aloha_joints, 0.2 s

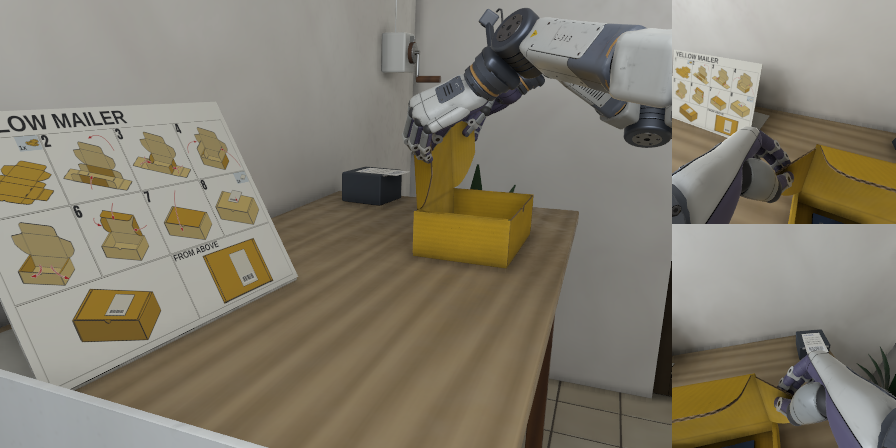R joints 62 36 -48 99 41 -75 89, 677 -135 978, 27 57 -78, 88 -47 -4, 0, tips 14 40 124, 20 54 125, 4 53 125, -12 52 122, -27 51 109. L joints 82 48 -77 101 51 -62 102, 673 162 978, 28 -55 -79, -86 -50 4, 0, tips 15 -41 123, 21 -56 124, 4 -54 125, -13 -51 121, -27 -53 109. Torso joints 611. Base. Camera 415 1091 1079, 40 -89 -24, -91 -41 0
[1.431, 0.836, -1.336, 1.758, 0.898, -1.084, 1.788, 0.00, 0.015, -0.041, 0.123, 0.021, -0.056, 0.124, 0.004, -0.054, 0.125, -0.013, -0.051, 0.121, -0.027, -0.053, 0.109, 1.083, 0.634, -0.834, 1.731, 0.724, -1.309, 1.553, 0.00, 0.014, 0.040, 0.124, 0.020, 0.054, 0.125, 0.004, 0.053, 0.125, -0.012, 0.052, 0.122, -0.027, 0.051, 0.109, 0.611, 0.000, 0.000, 0.000]

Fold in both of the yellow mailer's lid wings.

[1.428, 0.775, -1.345, 1.818, 0.752, -1.266, 2.034, 0.00, 0.017, -0.054, 0.118, 0.020, -0.049, 0.122, 0.005, -0.049, 0.123, -0.012, -0.049, 0.120, -0.027, -0.053, 0.109, 1.081, 0.577, -0.869, 1.797, 0.549, -1.460, 1.772, 0.00, 0.017, 0.055, 0.118, 0.020, 0.045, 0.122, 0.004, 0.049, 0.123, -0.012, 0.048, 0.120, -0.027, 0.051, 0.109, 0.611, 0.000, 0.000, 0.000]
